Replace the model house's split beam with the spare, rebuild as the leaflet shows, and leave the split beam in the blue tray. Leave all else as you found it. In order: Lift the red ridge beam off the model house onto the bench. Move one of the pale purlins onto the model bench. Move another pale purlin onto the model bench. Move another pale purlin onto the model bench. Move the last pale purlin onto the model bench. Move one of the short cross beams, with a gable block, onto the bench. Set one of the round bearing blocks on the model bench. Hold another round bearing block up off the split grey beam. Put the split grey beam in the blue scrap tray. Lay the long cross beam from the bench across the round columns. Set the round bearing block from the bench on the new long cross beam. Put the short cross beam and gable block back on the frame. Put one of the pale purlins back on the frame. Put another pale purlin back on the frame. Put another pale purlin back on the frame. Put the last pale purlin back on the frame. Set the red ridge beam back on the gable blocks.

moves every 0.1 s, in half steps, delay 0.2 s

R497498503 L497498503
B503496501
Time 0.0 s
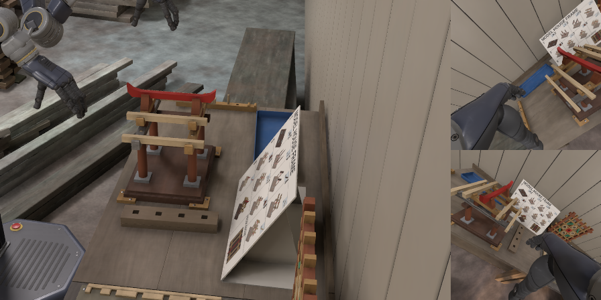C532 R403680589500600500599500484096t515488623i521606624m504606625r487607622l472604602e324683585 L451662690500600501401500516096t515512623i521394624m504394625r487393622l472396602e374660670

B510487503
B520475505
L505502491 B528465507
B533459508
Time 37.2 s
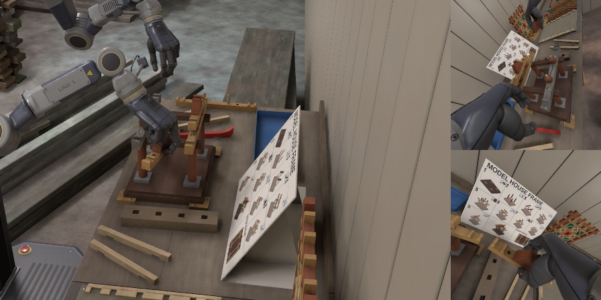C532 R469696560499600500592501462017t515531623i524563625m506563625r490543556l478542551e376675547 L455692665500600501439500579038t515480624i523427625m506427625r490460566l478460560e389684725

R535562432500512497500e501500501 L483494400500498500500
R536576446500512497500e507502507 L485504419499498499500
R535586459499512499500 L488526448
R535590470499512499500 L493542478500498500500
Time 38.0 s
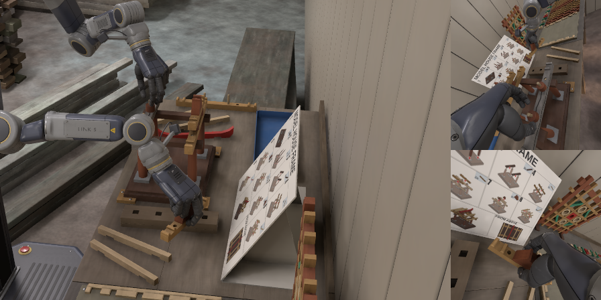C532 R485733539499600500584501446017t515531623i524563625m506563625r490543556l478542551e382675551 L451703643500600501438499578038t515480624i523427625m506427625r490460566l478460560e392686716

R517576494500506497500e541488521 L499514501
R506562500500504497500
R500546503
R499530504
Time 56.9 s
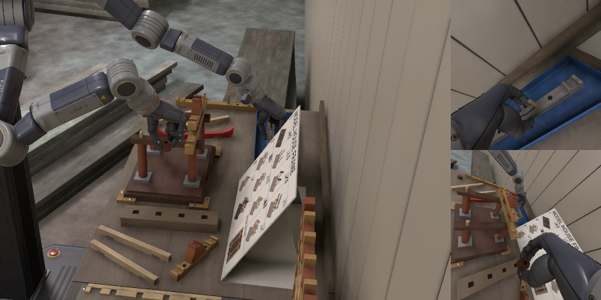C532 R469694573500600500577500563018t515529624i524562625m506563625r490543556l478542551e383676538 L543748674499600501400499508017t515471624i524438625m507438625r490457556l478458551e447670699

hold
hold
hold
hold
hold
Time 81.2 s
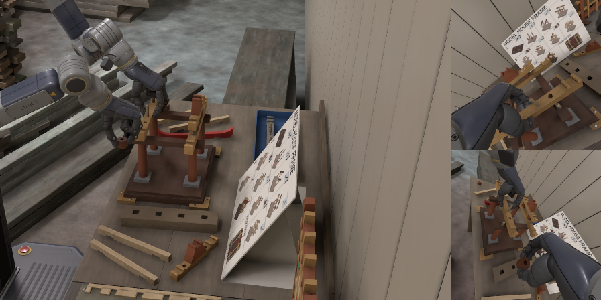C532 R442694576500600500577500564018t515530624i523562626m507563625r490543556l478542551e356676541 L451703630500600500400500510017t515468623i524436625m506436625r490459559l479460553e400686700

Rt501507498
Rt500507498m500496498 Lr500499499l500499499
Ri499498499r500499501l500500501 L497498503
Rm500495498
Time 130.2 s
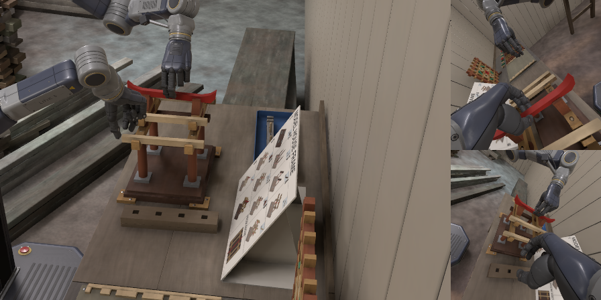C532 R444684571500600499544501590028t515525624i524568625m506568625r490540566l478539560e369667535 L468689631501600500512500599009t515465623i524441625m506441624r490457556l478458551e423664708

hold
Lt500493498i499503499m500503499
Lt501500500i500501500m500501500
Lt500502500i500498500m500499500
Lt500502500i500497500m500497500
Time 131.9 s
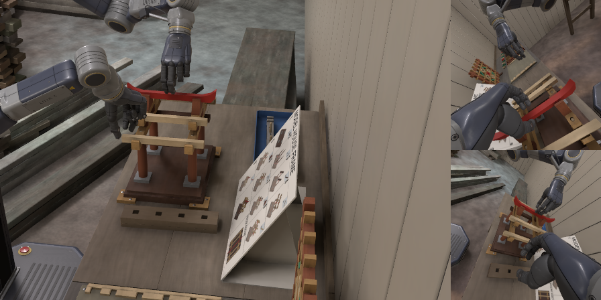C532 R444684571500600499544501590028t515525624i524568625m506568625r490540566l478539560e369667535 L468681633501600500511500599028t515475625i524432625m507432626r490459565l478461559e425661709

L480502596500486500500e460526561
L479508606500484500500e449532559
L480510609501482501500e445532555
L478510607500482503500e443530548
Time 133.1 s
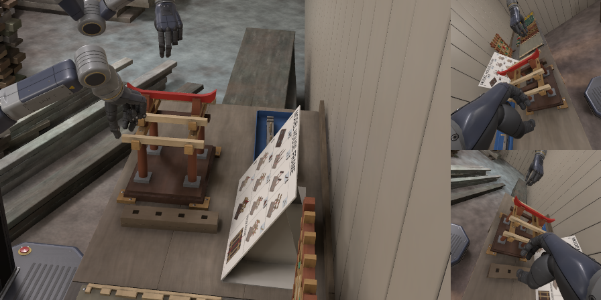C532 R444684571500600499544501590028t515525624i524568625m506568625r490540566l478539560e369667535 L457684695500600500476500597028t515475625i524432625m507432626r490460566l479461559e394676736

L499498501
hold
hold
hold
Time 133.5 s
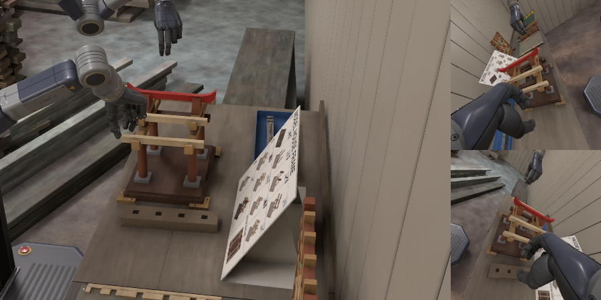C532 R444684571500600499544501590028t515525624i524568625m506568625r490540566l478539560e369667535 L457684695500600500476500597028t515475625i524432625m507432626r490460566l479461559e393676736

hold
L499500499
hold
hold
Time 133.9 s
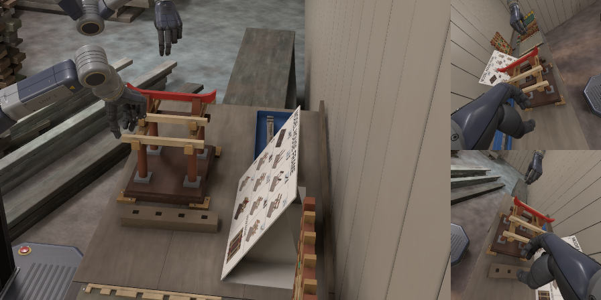C532 R444684571500600499544501590028t515525624i524568625m506568625r490540566l478539560e369667535 L457684695500600500476500597028t515475625i524432625m507432626r490460566l479461559e393675736

hold
hold
hold
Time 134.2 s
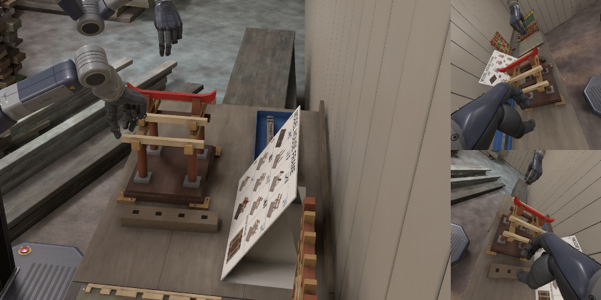C532 R444684571500600499544501590028t515525624i524568625m506568625r490540566l478539560e369667535 L457684695500600500476500597028t515475625i524432625m507432626r490460566l479461559e393675736

hold
hold
hold
L497498500
done
